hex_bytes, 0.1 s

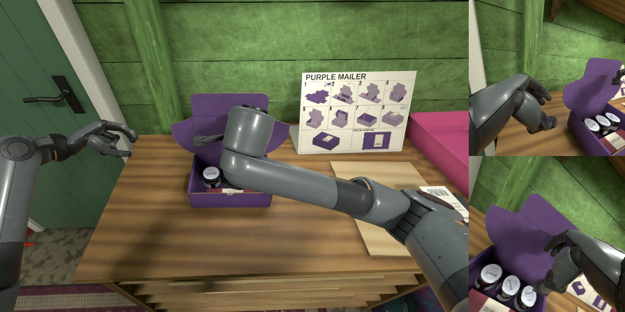R 8 364 426, 1 96 29, 0 -29 96, 67, tips 16 5 124, 27 88 125, 6 88 125, -13 40 66. L -293 387 430, 75 65 14, -3 24 -97, 35, tips 17 -21 123, 26 -73 125, 6 -73 124, -13 -40 67. Base. Head 0 45. Camera 580, 0 71 71, 100 0 0

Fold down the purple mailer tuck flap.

83286C6D67C18008044E18008008008008008008008008008008008007F679E83688F89F750A24800800800800800800800800800800800800800800800800800
